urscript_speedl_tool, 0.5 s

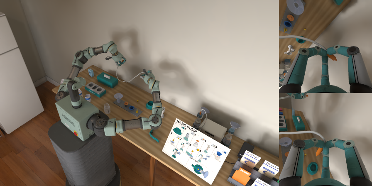R 68 1073 1437, -23 29 93, 97 5 22, 0, tips 0 -11 133, 6 4 133, -4 4 134. L -146 1071 1589, 28 90 33, -60 -11 80, 0, tips 0 12 132, 2 -2 132, -7 -6 131. Base. Camera 1468, 1 67 75, 100 -1 0

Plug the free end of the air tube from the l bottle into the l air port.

speedl(in_tool([0.001, 0.000, -0.001, 0.00, 0.00, 0.00]), a=5) # right
rq_move(249) # right
set_thumb([0.000, 0.000, 0.000]) # right
set_index([0.000, 0.000, 0.000]) # right
set_middle([0.000, 0.000, 0.000]) # right
speedl(in_tool([0.000, 0.002, 0.000, 0.01, 0.00, 0.02]), a=5) # left
rq_move(231) # left
set_thumb([0.000, 0.000, 0.000]) # left
set_index([0.000, 0.000, 0.000]) # left
set_middle([0.000, 0.000, 0.000]) # left
set_base([0.000, 0.000, 0.000])
